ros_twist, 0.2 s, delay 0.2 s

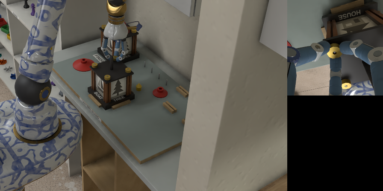R 450 125 159, -4 -4 -100, -71 -70 6, 16, tips 0 -17 146, 13 8 146, -13 8 147. Base. Camera -398 -1144 1173, 49 62 -62, 81 -58 5

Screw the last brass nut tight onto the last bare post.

twist: {linear: {x: 0.005, y: 0.006, z: 0.014}, angular: {x: 0.07, y: 0.06, z: 0.91}}
gripper: {position: 0.017}
thumb: {thumb_x: 0.000, thumb_y: -0.028, thumb_z: 0.010}
index: {index_x: 0.026, index_y: 0.018, index_z: 0.011}
middle: {middle_x: -0.036, middle_y: 0.028, middle_z: 0.020}
cmd_vel: {linear: {x: 0.000, y: 0.000}, angular: {z: 0.00}}
